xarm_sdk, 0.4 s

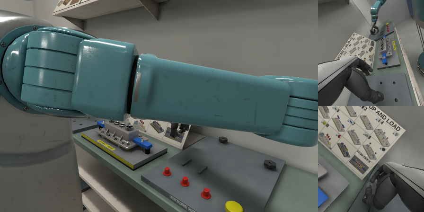R 485 -216 88, 2 10 -99, 99 -12 0, 9, tips 18 30 107, 18 63 108, 6 44 65. L 476 347 206, 0 0 -100, -40 92 0, 65, tips 15 -7 125, 21 -87 125, 4 -87 125. Base. Camera -76 -456 355, 84 49 -25, 51 -86 4
right.set_servo_cartesian([484.6, -216.1, 87.9, 179.8, -6.0, 82.8])
right.set_gripper_position(77)
right.move_thumb(18.0, 29.8, 106.5)
right.move_index(18.2, 62.7, 108.3)
right.move_middle(6.3, 44.4, 64.7)
left.set_servo_cartesian([476.2, 347.4, 205.7, -180.0, 0.0, -156.2])
left.set_gripper_position(575)
left.move_thumb(15.3, -6.8, 124.6)
left.move_index(20.9, -87.0, 125.3)
left.move_middle(4.0, -86.6, 125.0)
base.move(0.0, 0.0, 0.0)

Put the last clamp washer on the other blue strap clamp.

right.set_servo_cartesian([441.1, -130.4, 89.0, 180.4, -8.3, 79.4])
right.set_gripper_position(39)
right.move_thumb(17.3, 31.1, 105.1)
right.move_index(18.8, 58.4, 106.5)
right.move_middle(6.3, 44.5, 64.7)
left.set_servo_cartesian([476.1, 347.7, 205.7, -180.0, 0.0, -156.2])
left.set_gripper_position(572)
left.move_thumb(15.2, -6.7, 124.6)
left.move_index(20.8, -87.6, 125.3)
left.move_middle(4.0, -86.9, 125.0)
base.move(0.0, 0.1, 0.0)
